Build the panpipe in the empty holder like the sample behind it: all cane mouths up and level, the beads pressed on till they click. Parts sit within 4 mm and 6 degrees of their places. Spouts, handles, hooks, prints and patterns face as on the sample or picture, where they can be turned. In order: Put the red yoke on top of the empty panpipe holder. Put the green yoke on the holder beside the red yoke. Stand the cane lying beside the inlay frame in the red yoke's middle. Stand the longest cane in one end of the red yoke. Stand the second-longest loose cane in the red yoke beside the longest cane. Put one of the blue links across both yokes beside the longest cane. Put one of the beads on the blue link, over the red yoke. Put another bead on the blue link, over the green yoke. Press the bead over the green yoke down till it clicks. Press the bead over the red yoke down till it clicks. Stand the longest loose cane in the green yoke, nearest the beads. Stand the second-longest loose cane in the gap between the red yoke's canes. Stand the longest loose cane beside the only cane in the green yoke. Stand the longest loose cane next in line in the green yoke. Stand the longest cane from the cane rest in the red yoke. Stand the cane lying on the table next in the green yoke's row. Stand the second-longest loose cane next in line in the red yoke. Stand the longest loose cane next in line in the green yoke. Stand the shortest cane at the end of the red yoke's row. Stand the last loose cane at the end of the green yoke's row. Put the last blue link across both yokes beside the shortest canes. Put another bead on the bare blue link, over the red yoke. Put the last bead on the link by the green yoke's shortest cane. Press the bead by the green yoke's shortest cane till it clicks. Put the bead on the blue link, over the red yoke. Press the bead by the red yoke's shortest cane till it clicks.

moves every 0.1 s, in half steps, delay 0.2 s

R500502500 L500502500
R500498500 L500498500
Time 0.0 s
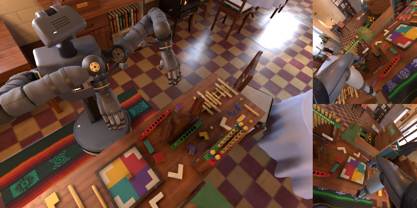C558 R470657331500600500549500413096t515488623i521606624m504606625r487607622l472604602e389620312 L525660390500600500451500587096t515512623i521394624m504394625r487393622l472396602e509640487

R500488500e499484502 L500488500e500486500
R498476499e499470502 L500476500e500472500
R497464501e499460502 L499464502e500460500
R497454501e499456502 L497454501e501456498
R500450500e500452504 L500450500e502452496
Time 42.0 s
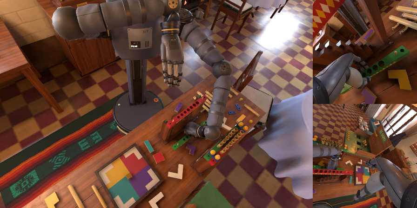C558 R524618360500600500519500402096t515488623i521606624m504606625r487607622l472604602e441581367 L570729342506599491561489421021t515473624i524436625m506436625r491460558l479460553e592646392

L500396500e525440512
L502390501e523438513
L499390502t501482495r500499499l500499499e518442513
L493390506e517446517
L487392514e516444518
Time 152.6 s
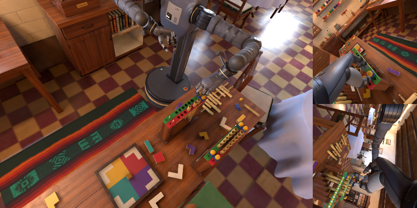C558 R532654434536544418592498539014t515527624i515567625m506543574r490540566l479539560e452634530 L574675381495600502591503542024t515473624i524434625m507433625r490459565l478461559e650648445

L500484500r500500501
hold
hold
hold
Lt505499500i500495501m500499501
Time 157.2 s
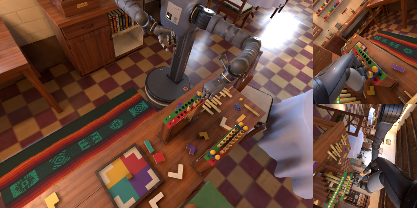C558 R532653435536544418592498539014t515527624i515567625m506543574r490540566l479539560e452634530 L578677375498600499591502542000t521457581i518458623m506457574r490460566l477461560e648647444

L502470501i499494502
L499460502i499497501
L498468504i500501500
L499482502i500502499
hold
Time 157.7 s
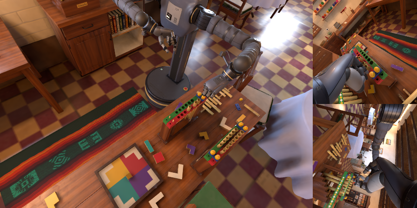C558 R532654434536544418592498539014t515527624i515567625m506543574r490540566l479539560e452635530 L578671375500600500591500542000t521456581i517450625m506457574r490460566l477461560e647647443

L501502498i500501500
Li500502500
Li500501500
hold
L499500502
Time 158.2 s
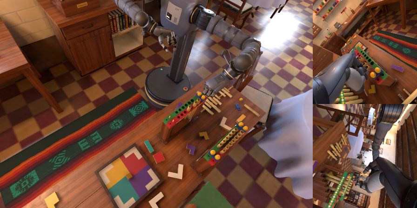C558 R532654434536544418592498539014t515527624i515567625m506543574r490540566l479539560e452634530 L578670375500600500591500542000t521456581i517453624m506457574r490460566l477461560e647646442

Li500499500
hold
hold
Lt500499502i499495502
Lt499501517i498484504
Lt497518538i497464505
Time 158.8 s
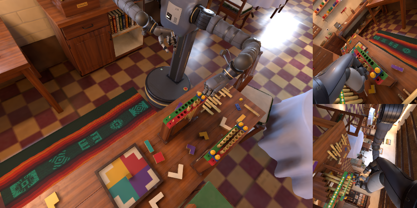C558 R532654434536544418592498539014t515527624i515567625m506543574r490540566l479539560e452634530 L578670375500600500591500542000t521457581i518455624m506457574r490460566l477461560e647646442

Lt495542540i498454501l501500500
Lt495551523i499458497
Lt498534506i501476496
Lt499517498i500486496
Lt500507498
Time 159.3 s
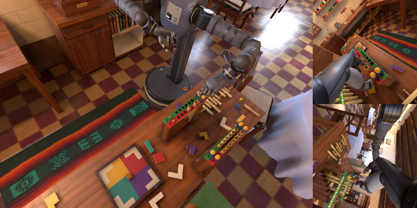C558 R532654434536544418592498539014t515527624i515567625m506543574r490540566l479539560e452634530 L578670375500600500591500542046t516494625i515408627m506457574r490460566l478461560e647646442

hold
Li500497499
Lt500501500
L505498503t500497501i500501500
L517496506504498502500
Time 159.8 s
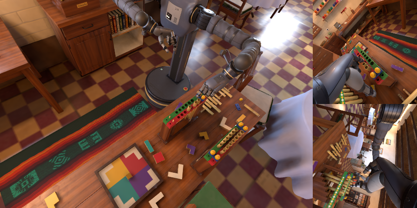C558 R532654434536544418592498539014t515527624i515567625m506543574r490540566l479539560e452634530 L578670375500600500591500542070t515512623i515397625m506457574r490460566l478461560e647646442

L537498511508494506500t500488501i500506501
L559502516514490509500t500486501i500509500
Re501500498 L577514520515488509500t500488500e535518538
L584534524516488512500t500489500i500505499e537522544
L578554521516488512500t500489500i500507499
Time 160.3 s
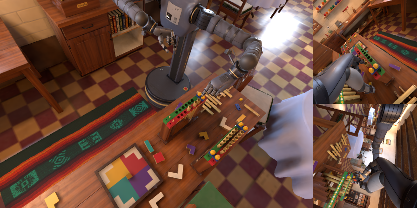C558 R532654434536544418592498539014t515527624i515567625m506543574r490540566l479539560e452634530 L585670377496600506589501546054t515500625i515406627m506457574r490460566l478461560e650647446

L570574519515490509500t500488500i500509500
L560586517514492509500t500490500i500510500
L555592515512492508500t500491500i500511500
L553594514512492508500t500497500
L552596516513492506500t500497499i500505499m500500499r500500499e509516518
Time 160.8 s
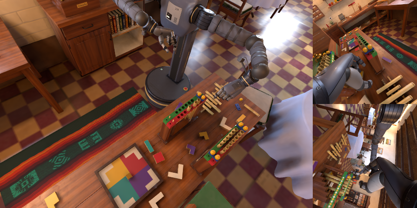C558 R532654434536544418592498539014t515527624i515567625m506543574r490540566l479539560e452635530 L605686383486597519584502555030t515483625i515419626m506457574r490460566l478461560e660652458

L552596516511492505500t500500499i500504500m500499500r501500500e507520514
L549594514510492507500t500499500i500503500m500499500r500500501
L549590514510492507500t500495499i500507499m500500499r500500499l501499499
L545584512508492506500t500501500i500502499m500501500r499500500l501500500
L537568511506494505500t500497500i500505499r500500499
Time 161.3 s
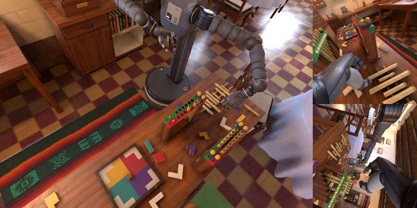C558 R532654434536544418592498539014t515527624i515567625m506543574r490540566l479539560e452635530 L618711387478593528580501561021t515479624i515428626m506456574r491460566l478461560e662656462

L525546507505496503500t500501501i500498501m500500501r500500501
L514526504
L506510501
L500502500500500500500
hold
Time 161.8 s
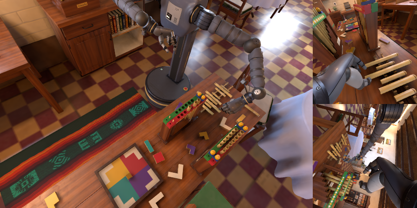C558 R532654434536544418592498539014t515527624i515567625m506543574r490540566l479539560e452635530 L627727389473591532577500564018t515477624i516431626m506457574r490460566l479461560e661659461

hold
L500498500
hold
L500506500
L501514498
L500528496
L500538496t500496500i500504500e488518483
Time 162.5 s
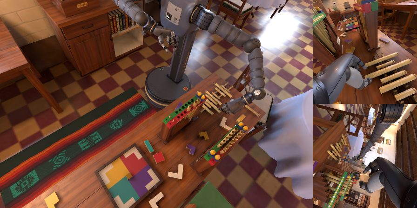C558 R532654434536544418592498539014t515527624i515567625m506543574r490540566l479539560e452635530 L627728389473591532577500564019t515477625i516430626m506457574r490460566l479461560e661659461

L501542498t500494500i500506500e489522490
L500538500t500494500i500506500e490524489
L500526500t500495500i500506500e493520497
L500512500t499495500i500506500e497516501
L499506502t499496500i500507500e500514504
